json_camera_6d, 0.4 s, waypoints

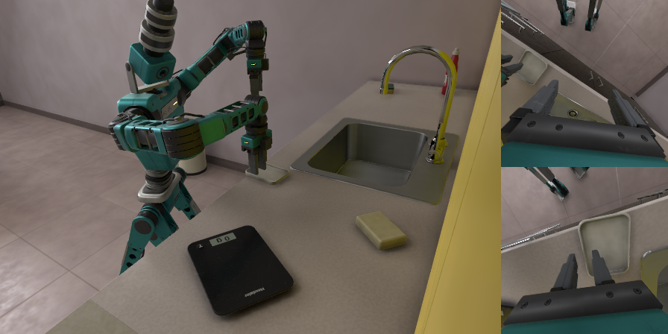R 25 3 1096, 5 88 48, 65 -39 65, 30. L 23 -275 1235, 5 88 47, 14 -47 87, 94. Camera 1508, -5 -88 -47
{"right": {"position": [0.025, 0.003, 1.096], "rotation": [-0.758, -0.278, 0.590, 0.650, -0.391, 0.651], "gripper": 0.030}, "left": {"position": [0.023, -0.275, 1.235], "rotation": [-0.989, -0.021, 0.146, 0.139, -0.473, 0.870], "gripper": 0.094}}

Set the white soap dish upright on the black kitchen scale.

{"right": {"position": [0.026, 0.028, 1.110], "rotation": [-0.763, -0.267, 0.589, 0.645, -0.386, 0.660], "gripper": 0.030}, "left": {"position": [0.023, -0.275, 1.235], "rotation": [-0.989, -0.021, 0.146, 0.139, -0.473, 0.870], "gripper": 0.094}}
